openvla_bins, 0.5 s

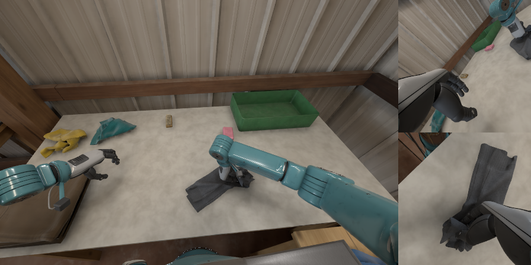R 175 185 650, 82 32 48, -57 59 57, 1, tips 18 39 124, 23 56 125, 5 54 124. L -316 128 546, 12 48 87, -45 81 -38, 41, tips 15 -19 125, 21 -74 125, 4 -74 125. Base. Head -8 48. Camera 634, 0 -67 -74

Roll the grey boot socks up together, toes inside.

131 124 124 128 128 128 26 123 94 144 130 151 138 127 142 133 128 128 128 128 128 128 107 128 128 128 128 128 128 128 128 128 128 128 128 128 128
